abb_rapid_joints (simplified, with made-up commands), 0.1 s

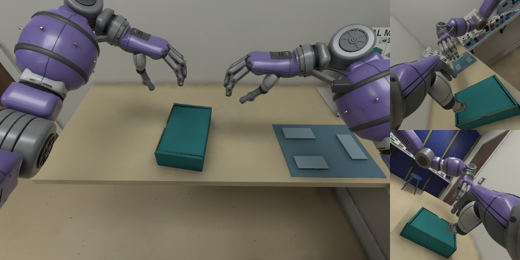R joints 77 35 -25 87 103 -77 -52, 558 -104 974, 9 49 -87, 15 85 50, 26, tips 15 26 124, 21 67 126, 4 68 126, -13 68 121. L joints 96 17 -27 59 87 -98 -63, 602 75 978, -2 -25 -97, 6 97 -25, 65, tips 15 -7 124, 21 -87 125, 4 -87 125, -13 -87 122. Torso joints 373. Base. Head 0 47. Camera 183 0 1252, 68 0 -73, 0 -100 0
T_ROB_R: MoveAbsJ [77.5,35.4,-25.1,86.7,103.5,-76.5,-51.9], v10, fine, tool0;
T_ROB_R: g_MoveTo 26.1;
T_ROB_R: Set_thumb [14.6,26.2,124.4];
T_ROB_R: Set_index [21.0,66.9,125.7];
T_ROB_R: Set_middle [4.0,67.6,125.5];
T_ROB_R: Set_ring [-12.5,67.7,121.5];
T_ROB_L: MoveAbsJ [96.1,17.3,-27.0,58.8,87.0,-98.4,-63.2], v10, fine, tool0;
T_ROB_L: g_MoveTo 64.9;
T_ROB_L: Set_thumb [15.1,-6.8,124.4];
T_ROB_L: Set_index [21.0,-86.5,125.5];
T_ROB_L: Set_middle [4.0,-86.8,125.5];
T_ROB_L: Set_ring [-12.8,-87.4,121.8];
Set_torso [372.9];
Set_base [0.0,0.0,0.0];
Set_head [-0.1,47.1];

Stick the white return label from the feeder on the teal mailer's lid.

T_ROB_R: MoveAbsJ [77.5,35.5,-25.1,86.5,103.6,-76.6,-52.1], v10, fine, tool0;
T_ROB_R: g_MoveTo 26.2;
T_ROB_R: Set_thumb [14.8,26.1,124.4];
T_ROB_L: MoveAbsJ [96.3,17.1,-27.1,58.6,86.9,-98.4,-63.1], v10, fine, tool0;
T_ROB_L: g_MoveTo 64.6;
T_ROB_L: Set_thumb [15.2,-6.7,124.3];
T_ROB_L: Set_index [21.0,-86.4,125.5];
T_ROB_L: Set_middle [4.0,-87.0,125.5];
T_ROB_L: Set_ring [-12.7,-87.2,121.8];
Set_base [1.1,-2.0,-0.2];
